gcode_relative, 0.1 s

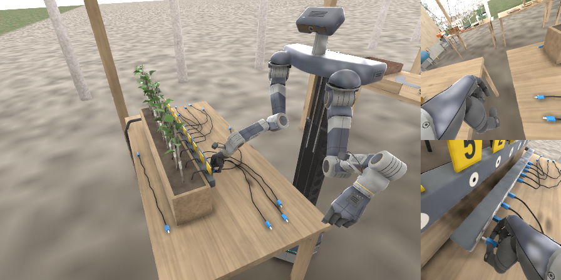R 595 -5 43, 33 28 -90, 15 -96 -24, 3, tips 17 33 106, 18 58 108, 6 45 62, -10 43 56, -22 42 50. L 426 543 219, 10 -28 -95, -94 -34 0, 16, tips 17 -25 107, 17 -68 107, 7 -44 74, -10 -40 66, -21 -39 59. Base. Camera 943 849 854, -30 -78 -55, -92 39 -5

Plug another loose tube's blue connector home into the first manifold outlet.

T1 G91 G1 X-5.6 Y-0.7 Z-0.2 A0.0 B0.0 C0.0 S0.0
T2 G91 G1 X-0.7 Y-0.1 Z0.3 A0.0 B0.0 C0.0 S15.8
